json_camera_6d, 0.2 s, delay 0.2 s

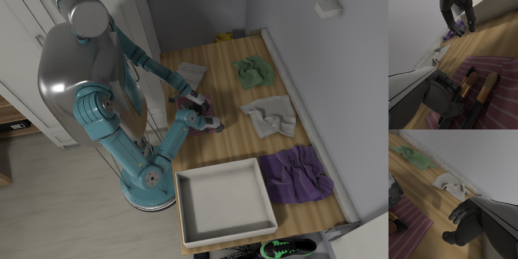R 84 2 1246, 8 42 90, 99 -17 -1, 31, tips 15 24 124, 22 70 125, 4 70 125. L 26 -102 1394, 12 54 83, -96 -16 24, 36, tips 14 -21 124, 21 -72 125, 4 -73 125. Base. Camera 1915, -11 -54 -84
{"right": {"position": [0.084, 0.002, 1.246], "rotation": [-0.152, -0.891, 0.427, 0.985, -0.170, -0.006], "gripper": 0.031, "thumb": [0.015, 0.024, 0.124], "index": [0.022, 0.070, 0.125], "middle": [0.004, 0.070, 0.125]}, "left": {"position": [0.026, -0.102, 1.394], "rotation": [-0.260, 0.828, -0.496, -0.958, -0.158, 0.239], "gripper": 0.036, "thumb": [0.014, -0.021, 0.124], "index": [0.021, -0.072, 0.125], "middle": [0.004, -0.073, 0.125]}, "base": [0.000, 0.000, 0.000]}

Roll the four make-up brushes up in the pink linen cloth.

{"right": {"position": [0.084, 0.002, 1.246], "rotation": [-0.152, -0.891, 0.427, 0.985, -0.170, -0.006], "gripper": 0.030, "thumb": [0.015, 0.023, 0.124], "index": [0.022, 0.069, 0.125], "middle": [0.004, 0.070, 0.125]}, "left": {"position": [0.025, -0.106, 1.387], "rotation": [-0.244, 0.831, -0.500, -0.962, -0.143, 0.231], "gripper": 0.035, "thumb": [0.015, -0.023, 0.124], "index": [0.021, -0.072, 0.125], "middle": [0.004, -0.073, 0.125]}, "base": [0.000, 0.000, 0.000]}
